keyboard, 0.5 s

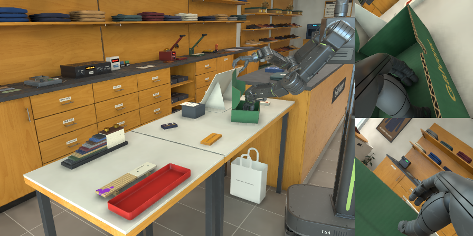R 377 268 1837, -55 83 7, -82 -56 11, 35, tips 13 15 105, 18 63 105, 4 63 105, -11 64 102, -23 65 91. L 452 558 1748, 0 100 1, -6 1 -100, 44, tips 12 -9 104, 18 -65 105, 4 -67 105, -11 -68 102, -23 -70 92. Base. Camera 1372, -1 31 95, 100 3 0

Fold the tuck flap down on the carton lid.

R> a4 f23 w1 j2 x1 L> x2
